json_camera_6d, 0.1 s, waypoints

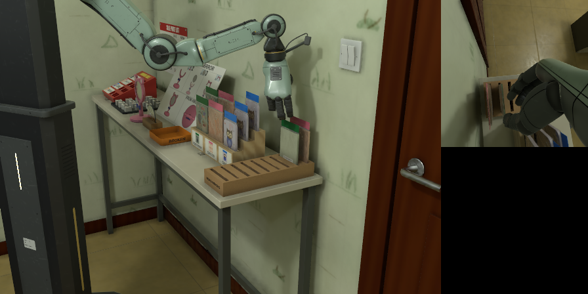R 209 -124 1563, 21 59 78, -12 81 -57, 26, tips 19 33 149, 31 79 150, 8 79 149, -14 48 80. Base. Camera 1472, -1 -94 -34
{"arm": {"position": [0.209, -0.124, 1.563], "rotation": [0.970, -0.031, -0.242, -0.118, 0.810, -0.574], "gripper": 0.026, "thumb": [0.019, 0.033, 0.149], "index": [0.031, 0.079, 0.150], "middle": [0.008, 0.079, 0.149], "ring": [-0.014, 0.048, 0.080]}, "base": [0.000, 0.000, 0.000]}

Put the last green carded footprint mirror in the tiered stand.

{"arm": {"position": [0.217, -0.117, 1.561], "rotation": [0.856, 0.006, -0.517, -0.346, 0.749, -0.565], "gripper": 0.026, "thumb": [0.019, 0.034, 0.149], "index": [0.031, 0.079, 0.150], "middle": [0.008, 0.079, 0.149], "ring": [-0.014, 0.048, 0.079]}, "base": [0.000, 0.000, 0.000]}
